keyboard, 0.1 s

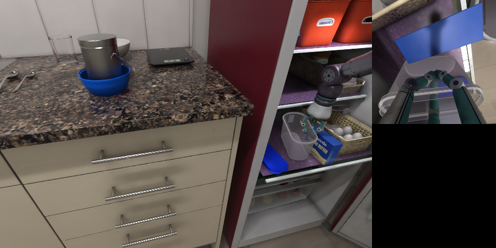R 471 460 630, -1 100 4, -60 3 -80, 0, tips 0 -3 123, 5 3 124, -9 5 123. Camera 1162, 0 56 83, 100 0 0

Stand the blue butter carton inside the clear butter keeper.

> f2 s2 k2 q3 z6
